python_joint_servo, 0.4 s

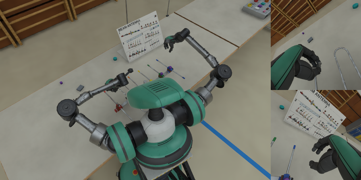R joints 121 77 -84 97 83 -75 20, 580 -406 240, 0 -1 -100, 100 -1 0, 27, tips 15 26 124, 24 68 125, 6 68 125, -10 40 66, -22 39 60. L joints 121 37 -92 123 70 -103 110, 482 81 160, -1 0 -100, -89 -47 1, 5, tips 15 -37 124, 24 -57 125, 6 -57 125, -10 -43 56, -22 -42 51. Torso joints 134. Base. Camera -236 270 1157, 53 -26 -81, -46 -89 -2
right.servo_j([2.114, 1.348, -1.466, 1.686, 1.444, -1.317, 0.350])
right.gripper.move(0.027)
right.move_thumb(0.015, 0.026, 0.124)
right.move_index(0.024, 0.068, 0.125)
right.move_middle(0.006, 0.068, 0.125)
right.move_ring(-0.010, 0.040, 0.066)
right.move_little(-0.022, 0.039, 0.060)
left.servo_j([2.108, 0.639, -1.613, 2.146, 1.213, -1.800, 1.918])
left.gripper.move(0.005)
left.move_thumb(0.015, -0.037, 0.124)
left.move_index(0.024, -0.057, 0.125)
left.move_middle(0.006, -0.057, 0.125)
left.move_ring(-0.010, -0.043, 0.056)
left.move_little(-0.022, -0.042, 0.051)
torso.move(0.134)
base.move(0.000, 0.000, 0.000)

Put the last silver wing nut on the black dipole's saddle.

right.servo_j([2.110, 1.348, -1.469, 1.686, 1.443, -1.313, 0.351])
right.move_little(-0.021, 0.039, 0.059)
left.servo_j([2.212, 0.385, -1.628, 2.125, 1.331, -1.751, 2.013])
left.gripper.move(0.000)
left.move_thumb(0.016, -0.046, 0.121)
left.move_index(0.023, -0.052, 0.123)
left.move_middle(0.006, -0.054, 0.123)
left.move_ring(-0.010, -0.043, 0.057)
left.move_little(-0.022, -0.042, 0.052)
torso.move(0.135)
